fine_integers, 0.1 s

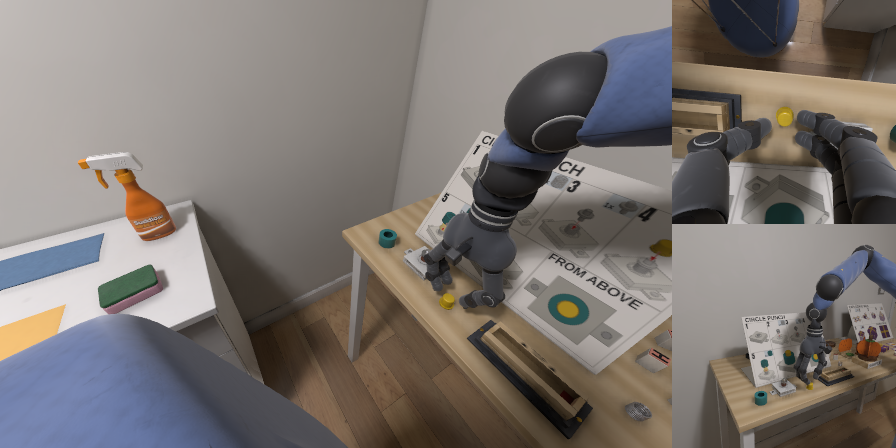R 488 140 871, 0 0 -100, 14 99 0, 32, tips 0 -28 176, 15 26 178, -15 26 178. Base. Camera 112 63 1286, 50 59 -63, 76 -65 0
48787,14047,87105,2250,31289,42,3182,0,-2796,17641,1517,2629,17808,-1517,2643,17797,0,0,0

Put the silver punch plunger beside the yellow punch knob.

50058,16433,89847,2244,31305,7,3216,0,-2732,17632,1517,2642,17802,-1517,2690,17792,0,4,-1
